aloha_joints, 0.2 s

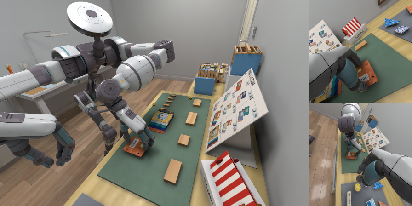R joints 130 74 -74 82 120 -91 -57, 696 -531 224, -1 0 -100, 34 94 -1, 4, tips 22 46 153, 29 71 155, 6 70 154. L joints 132 -1 -98 92 60 -91 106, 710 -273 45, 0 0 -100, -98 -19 0, 69, tips 21 -11 153, 30 -99 154, 6 -102 154. Torso joints 275. Camera 1048 -542 506, -54 65 -53, 80 60 -7
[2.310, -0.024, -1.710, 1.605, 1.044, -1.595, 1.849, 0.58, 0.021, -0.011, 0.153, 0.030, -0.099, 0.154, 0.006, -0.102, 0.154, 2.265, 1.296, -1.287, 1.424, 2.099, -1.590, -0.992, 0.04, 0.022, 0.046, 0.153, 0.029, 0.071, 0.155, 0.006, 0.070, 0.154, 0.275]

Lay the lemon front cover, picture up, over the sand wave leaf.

[2.311, -0.023, -1.707, 1.602, 1.047, -1.595, 1.845, 0.46, 0.023, -0.026, 0.152, 0.030, -0.093, 0.154, 0.006, -0.098, 0.154, 2.265, 1.296, -1.287, 1.423, 2.099, -1.591, -0.992, 0.03, 0.021, 0.046, 0.153, 0.029, 0.070, 0.155, 0.006, 0.070, 0.154, 0.275]
